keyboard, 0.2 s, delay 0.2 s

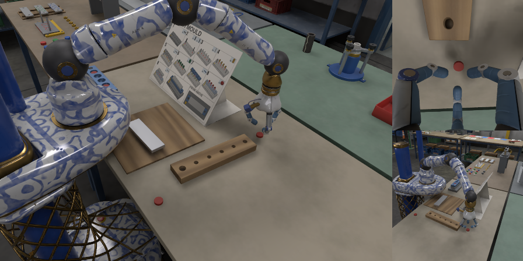R 261 661 815, 1 100 1, -4 -1 100, 39, tips 0 -28 132, 24 14 132, -24 14 133. Base. Camera 707, 2 64 76, 100 -3 0

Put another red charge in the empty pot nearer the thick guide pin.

> f17 x1
